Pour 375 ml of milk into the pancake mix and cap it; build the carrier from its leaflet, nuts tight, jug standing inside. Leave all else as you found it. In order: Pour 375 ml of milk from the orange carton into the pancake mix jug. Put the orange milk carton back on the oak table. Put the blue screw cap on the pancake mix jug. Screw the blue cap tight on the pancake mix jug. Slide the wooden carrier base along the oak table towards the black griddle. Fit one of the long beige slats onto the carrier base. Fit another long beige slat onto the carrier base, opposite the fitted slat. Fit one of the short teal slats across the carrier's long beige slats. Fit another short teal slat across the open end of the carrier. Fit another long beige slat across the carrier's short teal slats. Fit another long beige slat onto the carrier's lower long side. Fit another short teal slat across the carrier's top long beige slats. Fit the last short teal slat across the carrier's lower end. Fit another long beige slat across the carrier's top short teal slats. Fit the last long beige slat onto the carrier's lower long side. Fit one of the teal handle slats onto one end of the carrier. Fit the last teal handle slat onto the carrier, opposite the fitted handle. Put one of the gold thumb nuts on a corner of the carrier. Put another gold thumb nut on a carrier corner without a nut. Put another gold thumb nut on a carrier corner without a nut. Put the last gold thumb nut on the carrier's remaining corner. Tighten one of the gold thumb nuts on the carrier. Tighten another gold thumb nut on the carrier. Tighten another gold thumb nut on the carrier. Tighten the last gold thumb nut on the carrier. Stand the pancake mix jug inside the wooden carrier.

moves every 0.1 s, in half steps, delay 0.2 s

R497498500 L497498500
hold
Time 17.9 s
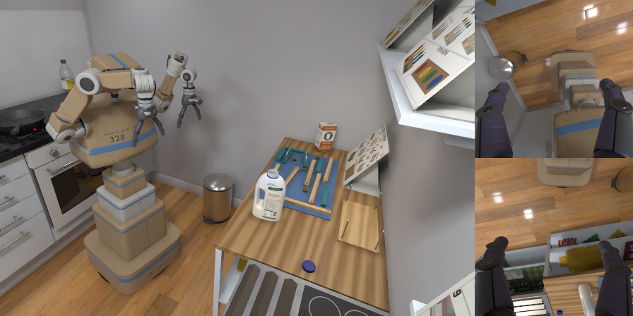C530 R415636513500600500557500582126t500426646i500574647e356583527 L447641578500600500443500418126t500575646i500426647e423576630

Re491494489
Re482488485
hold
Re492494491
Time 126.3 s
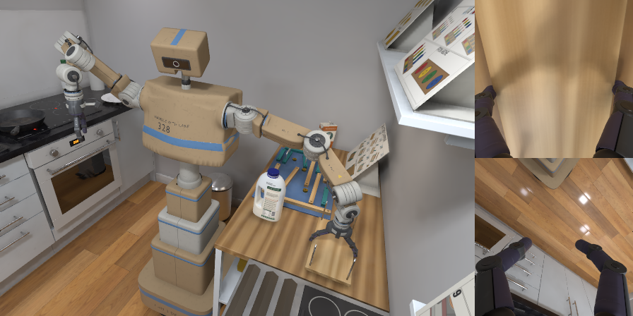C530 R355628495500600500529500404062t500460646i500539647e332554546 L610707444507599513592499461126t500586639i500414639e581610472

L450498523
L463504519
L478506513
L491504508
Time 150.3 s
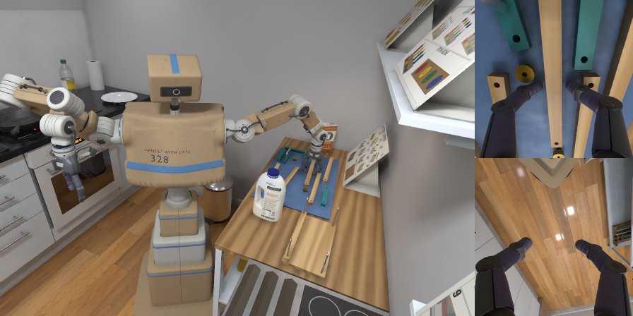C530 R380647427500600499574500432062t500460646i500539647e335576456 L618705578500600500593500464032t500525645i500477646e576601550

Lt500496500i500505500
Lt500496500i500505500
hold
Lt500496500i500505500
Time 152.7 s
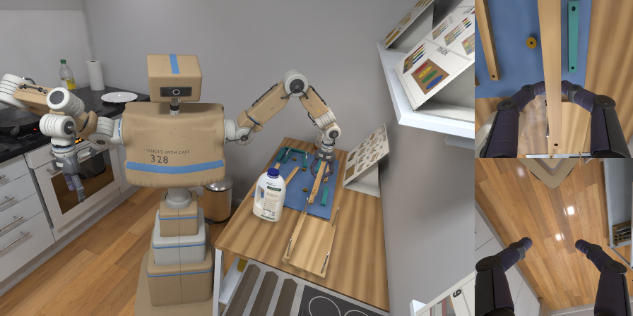C530 R380647427500600499574500432062t500460646i500539647e335576456 L609673515500600501592500462015t500515644i500484646e561566518

L482472381e512510486
L482474378498502499500e523520482
L481478377e529526472
L481478380e532532456
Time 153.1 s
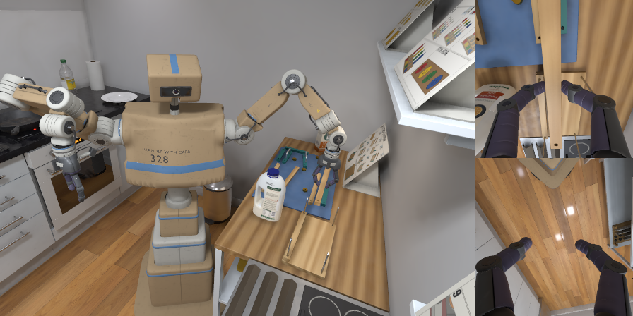C530 R380647427500600499574500432062t500460646i500539647e335576456 L606667491500600501592500461015t500515644i500484646e560566518

L481480380499502502500e529536441
L480484381e520536426
L480494381e509538411
L480508390498502499500e499538408
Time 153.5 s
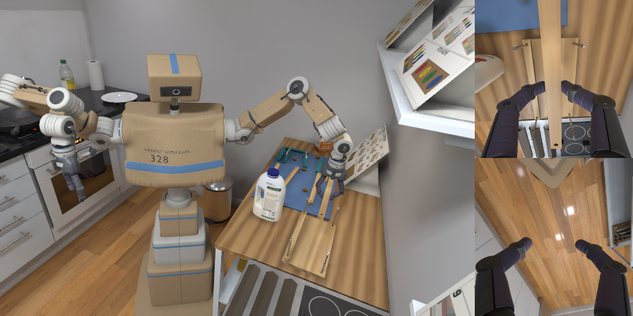C530 R380647427500600499574500432062t500460646i500539647e334576456 L602663465500600501592500460015t500515644i500484646e566572510

L484530416
L490544450
L495532481
hold
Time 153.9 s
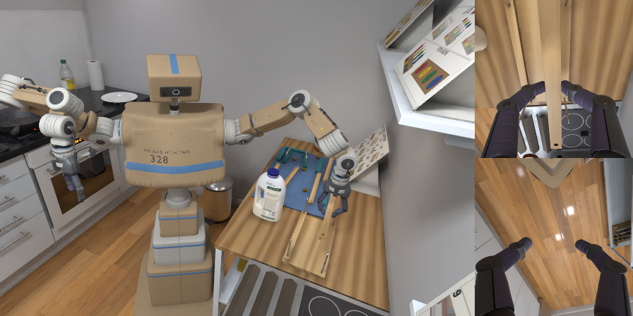C530 R380647426500600499574500432062t500460646i500539647e334576456 L599668445500600501591500459015t500515644i500484646e567579492

L497498503
hold
L500498500
L512504495
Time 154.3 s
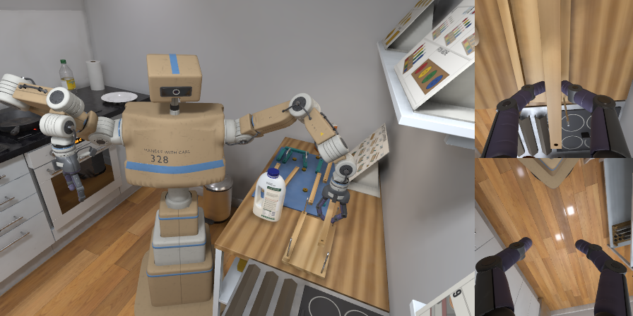C530 R380647427500600499574500432062t500460646i500539647e334576456 L599671443501600500591500459015t500515644i500484646e568582490

L523510491
L530514489
L530514489500500500500
L518514494
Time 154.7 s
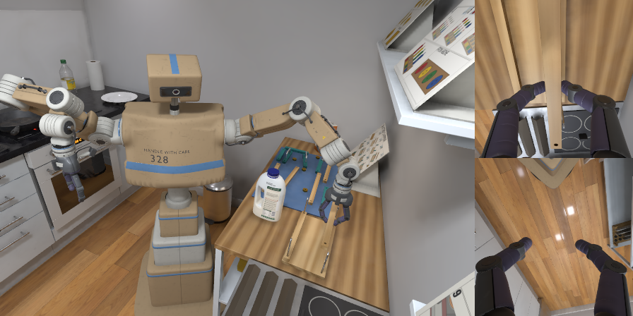C530 R380647427500600499574500432062t500460646i500539647e334576456 L602673442500600500591500459015t500515644i500484646e568584488

L506514500500500500500
L499512502
L499510502
L497506503
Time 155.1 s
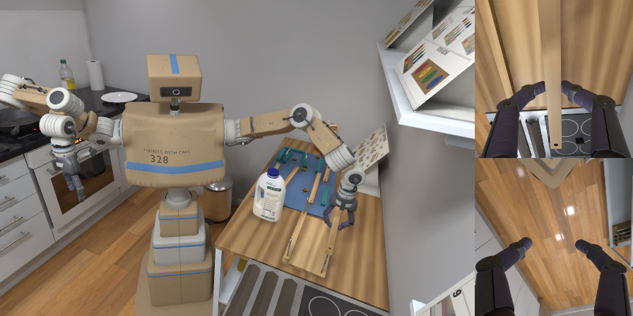C530 R380647427500600499574500432062t500460646i500539647e334576456 L606677440500600501591501459015t500515644i500484646e569588484

hold
hold
hold
hold
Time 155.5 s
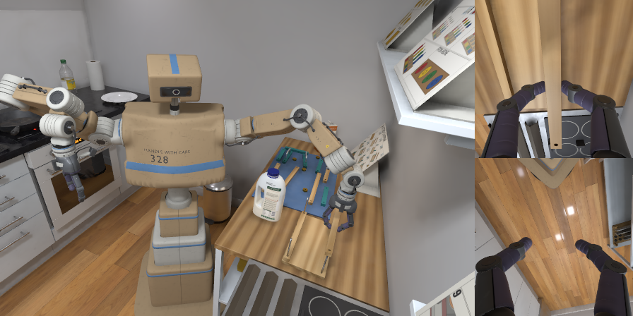C530 R380647427500600499574500432062t500460646i500539647e334576456 L606678440500600501591500459015t500515644i500484646e569589484

L499506502
L499514502
L497510503
hold
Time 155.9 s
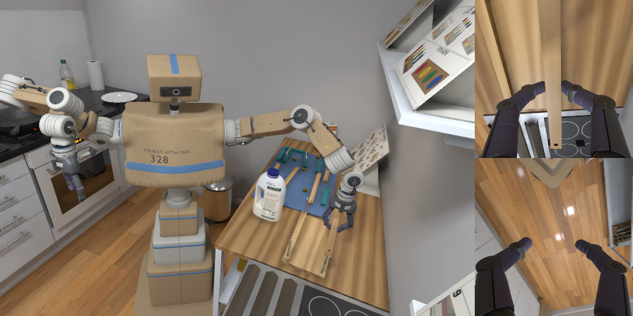C530 R380647427500600499574500432062t500460646i500539647e334576456 L606680440500600501591500459015t500515644i500484646e569590484

hold
hold
hold
L497518500
